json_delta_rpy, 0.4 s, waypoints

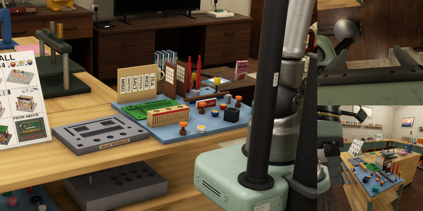R 159 -409 355, 0 0 -100, 0 -100 0, 110. Base. Camera -898 950 701, 80 -49 -35, -51 -86 4

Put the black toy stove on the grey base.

{"arm": {"position": {"x": 66.1, "y": 61.9, "z": -58.0}, "rotation": {"roll": 0.0, "pitch": 0.0, "yaw": 5.5}}, "base": {"forward": 0.0, "left": 0.4, "turn_left": 0.0}}
